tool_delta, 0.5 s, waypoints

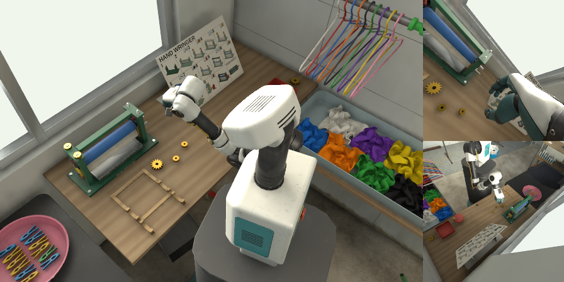R -134 1036 966, 10 99 14, -78 -1 63, 34, tips 14 22 125, 24 71 126, 6 71 126, -10 40 66, -22 40 59. Base. Camera 1255, 0 78 62, 100 0 0

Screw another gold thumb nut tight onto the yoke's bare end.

R499500500500500500501t500500500i500500500m500500500r500500500l500500499 B501506468
